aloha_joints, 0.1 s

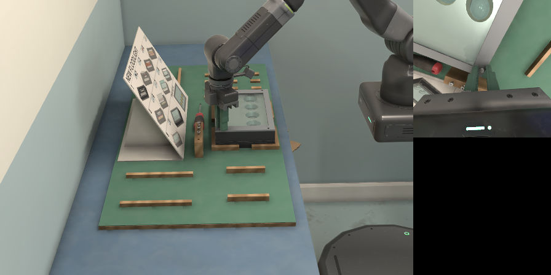R joints -19 53 77 0 50 170, 610 122 88, 0 0 -100, -49 87 0, 14. Torso joints 525. Base. Camera 618 1711 932, 2 -87 -49, -100 -1 -3
[-0.334, 0.930, 1.343, -0.001, 0.866, 2.960, 0.13, 0.525, 0.000, 0.000, 0.000]

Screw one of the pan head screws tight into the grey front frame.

[-0.332, 0.931, 1.340, -0.001, 0.869, 2.760, 0.21, 0.525, 0.000, 0.000, 0.000]
